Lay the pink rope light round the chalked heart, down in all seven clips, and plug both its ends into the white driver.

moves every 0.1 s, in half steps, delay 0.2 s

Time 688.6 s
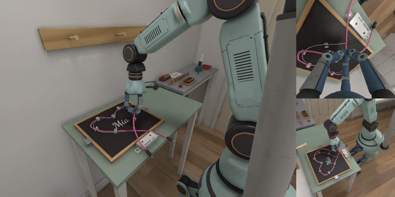C530 R491593382500598482451485414000t500495647i505503648m490506648e552488352

R499494506493500500500
R499494506493500500500
R499492506493502500500
R501492504494502499500
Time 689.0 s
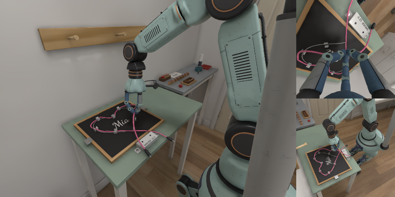C530 R490591383500597478451480415000t500495647i505503648m490506648e551489353

R499494506494502499500
R498494504493500500500
R499494506493500500500
R501492504494500502500
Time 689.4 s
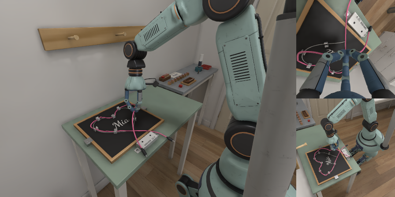C530 R490590384500596474450477417000t500495647i505503648m490506648e550490354

hold
R500498500
R500500500499500498500
hold
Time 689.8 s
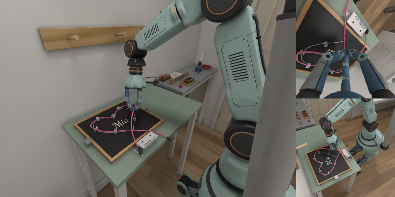C530 R490589384499596471450475417000t500495647i505503648m490506648e550490355

hold
R500500500
hold
hold
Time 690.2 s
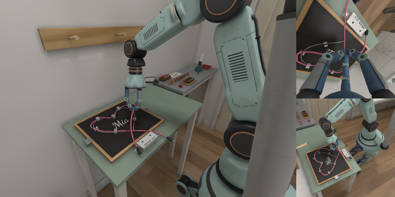C530 R490589384500596471450475417000t500495647i505503648m490506648e550490355

R498496501503502501500
R499492503503504501500
R499490503503506501500
R499488503504506499500
R499488503504504499500
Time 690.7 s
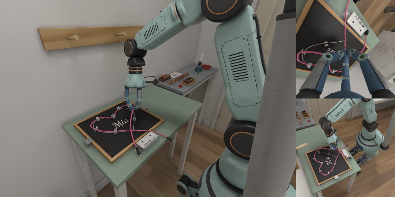C530 R490587385499596472448476418000t500495647i505503648m490506648e551490354

R497490502503504501500
R497490502503504501500
R499490503504504499500
hold
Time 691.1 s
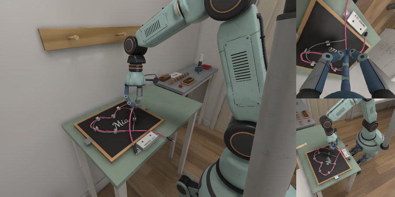C530 R490585385498597475445478419000t500495647i505503648m490506648e552489353

R500498500
hold
hold
hold
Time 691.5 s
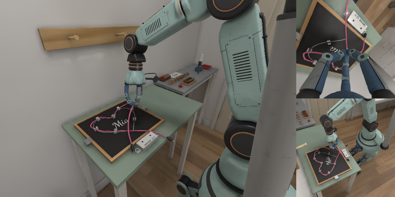C530 R490584386498597476444479420000t500495647i505503648m490506648e552488353

R500500500500502500500
R502500499500506500500
R504500495500512500500
R506502494500514500500
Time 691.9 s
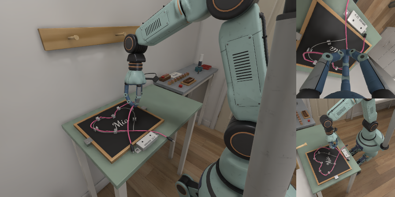C530 R490584386497597476442479422000t500495647i505503648m490506648e553488353

R506502494500514500500
R504504495500514500500
R504504495500514500500
R505508492502512499500
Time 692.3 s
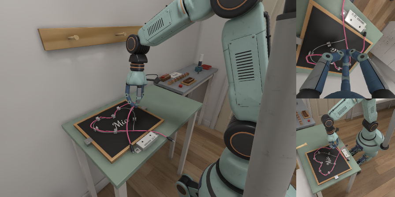C530 R491585384495597477435479427000t500495647i505503648m490506648e554487351

R505512490503508498500
R505518490504504499500
R505520490504502499500
R503520491506500498500
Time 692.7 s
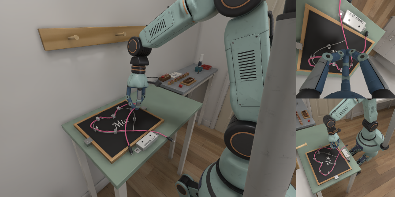C530 R492587383494598479430481431000t500495647i505503648m490506648e556487350

R502518492506498498500
R503520491506498498500
R502522492506496498500
R500522493506492498500
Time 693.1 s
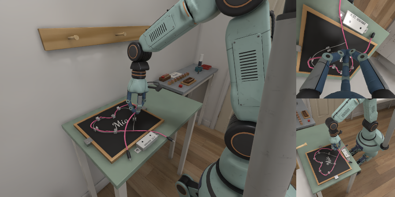C530 R492592381495598483430485430000t500495647i505503648m490506648e556487349

R501520494506490498500
R501520494509490499500
R499520496509490499500
R499522496507490500500
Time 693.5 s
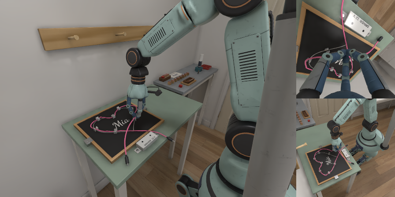C530 R493597380498599488435490425000t500495647i505503648m490506648e554487349

R499520496506490498500
R501512497
hold
hold
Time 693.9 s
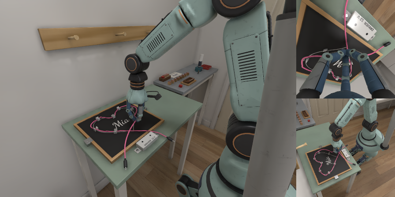C530 R492601379499600493439494421000t500495647i505503648m490506648e553487350

hold
hold
R499504498503490501500
R499508498503480501500
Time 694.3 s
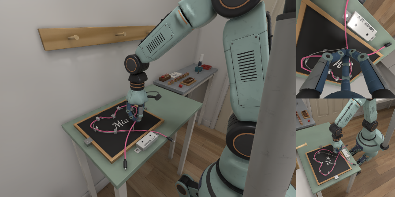C530 R492601379499600493439494421000t500495647i505503648m490506648e553487350

R501510497503476501500
R502510499503476501500
R500510500503476501500
R500510500503476501500
